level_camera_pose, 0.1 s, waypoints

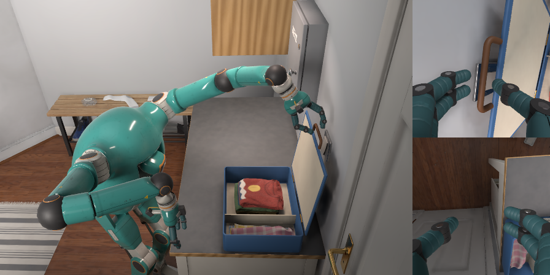R -134 982 790, 14 99 -1, 6 0 100, 60, tips 0 -39 145, 12 38 146, -12 38 146. L 349 744 1050, 61 76 -22, -78 62 -1, 27, tips 0 23 145, 12 -21 147, -12 -22 147. Base. Camera 1187, -3 59 80, 100 4 0
R467746448514599499506500600060t500500500i500500500m500500500 L587686512561576478422562499027t500500500i500500500m500500500 B500500500

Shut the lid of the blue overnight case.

L588689511560577478421561499028
